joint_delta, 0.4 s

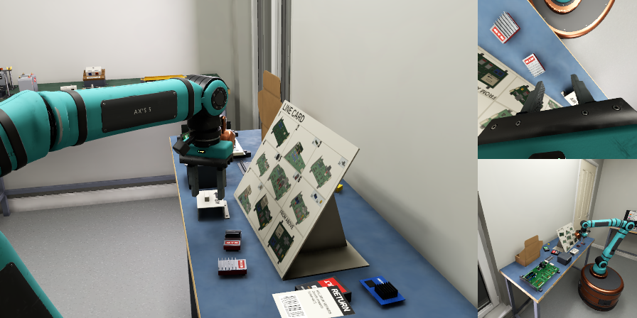R joints -55 -25 119 0 85 -19, 256 284 977, 0 0 -100, -96 27 1, 52. Base. Camera 399 -696 1422, -7 94 -35, 100 6 -2

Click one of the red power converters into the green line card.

R602510552494439244500 B500500500
